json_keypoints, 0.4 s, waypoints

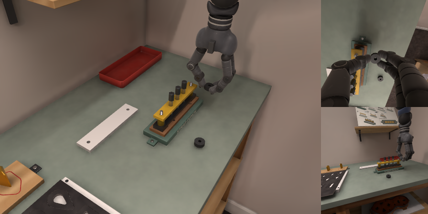R 730 -366 961, 0 0 -100, -91 -42 0, 15, tips 0 -20 174, 15 18 177, -15 18 177. Base. Camera 297 172 1403, 60 -50 -62, -61 -79 4
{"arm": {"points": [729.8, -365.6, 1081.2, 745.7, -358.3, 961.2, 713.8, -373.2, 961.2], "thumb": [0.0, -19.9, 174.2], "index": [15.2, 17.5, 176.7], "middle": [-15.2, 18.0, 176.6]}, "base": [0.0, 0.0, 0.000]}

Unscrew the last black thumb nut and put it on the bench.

{"arm": {"points": [681.6, -385.6, 1017.8, 691.2, -382.1, 897.8, 672.1, -389.0, 897.8], "thumb": [0.0, 2.1, 164.3], "index": [15.2, -1.5, 168.7], "middle": [-15.2, -1.0, 168.6]}, "base": [0.1, 0.1, 0.001]}
